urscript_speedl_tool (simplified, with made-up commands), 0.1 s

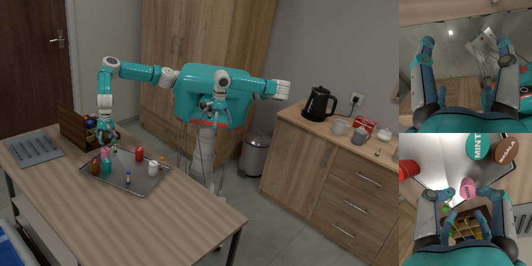R -356 941 1409, 0 100 0, -95 0 31, 53, tips 0 -33 123, 33 0 124, 0 34 124, -33 0 123. L 165 763 1392, 0 100 0, -99 0 10, 126, tips 0 73 123, 73 0 123, 0 -73 123, -73 0 123. Base. Camera 1071, 6 51 86, 99 -12 0

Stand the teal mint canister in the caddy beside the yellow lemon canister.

right: speedl(in_tool([0.179, -0.114, 0.024, -0.01, -0.06, 0.26]), a=5)
right: rq_move(147)
right: set_thumb([0.000, 0.000, 0.000])
right: set_index([0.000, 0.000, 0.000])
right: set_middle([0.000, 0.000, 0.000])
right: set_ring([0.000, 0.000, 0.000])
left: speedl(in_tool([0.000, 0.000, 0.000, 0.00, 0.00, 0.00]), a=5)
left: rq_move(0)
left: set_thumb([0.000, 0.000, 0.000])
left: set_index([0.000, 0.000, 0.000])
left: set_middle([0.000, 0.000, 0.000])
left: set_ring([0.000, 0.000, 0.000])
set_base([0.000, 0.000, 0.00])
